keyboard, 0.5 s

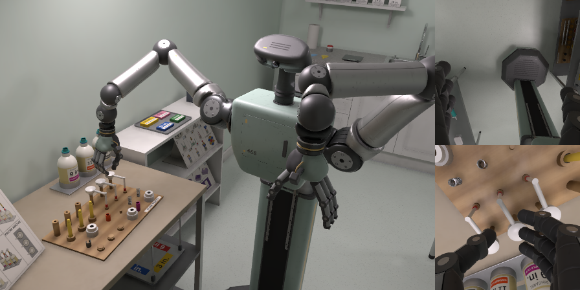R -397 787 1358, -4 100 -3, -71 -5 -70, 27, tips 0 -23 145, 23 21 147, 0 21 146, -23 21 147. L 218 520 758, 0 100 0, -83 0 56, 126, tips 0 76 145, 23 -74 147, 0 -74 147, -23 -74 147. Base. Camera 940, 2 44 90, 100 -5 0

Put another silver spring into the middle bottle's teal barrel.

R> d75 f57 s31
